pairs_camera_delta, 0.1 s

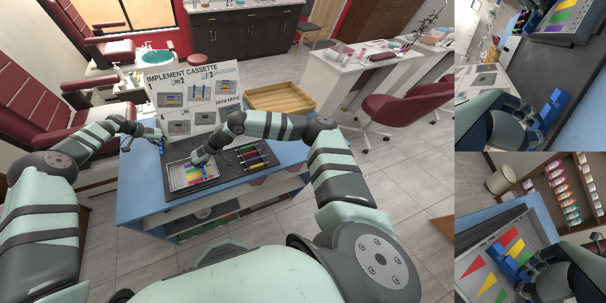R -109 54 639, -6 40 91, -94 28 -19, 8, tips 13 29 105, 20 50 106, 5 50 105, -8 34 55. L -319 -36 725, -6 44 90, -95 24 -18, 9, tips 12 -29 105, 20 -50 105, 5 -50 105, -8 -34 55. Base. Camera 595, 0 -59 -81

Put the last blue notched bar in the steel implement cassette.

R: position x=+0 y=-2 z=-3 rotation rx=+0.0 ry=+0.2 rz=-0.2 grip=-8 thumb thumb_x=+1 thumb_y=+13 thumb_z=-4 index index_x=-1 index_y=-5 index_z=-2 middle middle_x=-1 middle_y=-6 middle_z=-2 ring ring_x=+0 ring_y=+0 ring_z=-2 | L: position x=+0 y=-3 z=-4 grip=-9 thumb thumb_x=+1 thumb_y=-13 thumb_z=-4 index index_x=-1 index_y=+5 index_z=-1 middle middle_x=+0 middle_y=+6 middle_z=-2 ring ring_x=+0 ring_y=+0 ring_z=-3 | base forward=+0 left=+0 turn_left=+0.0
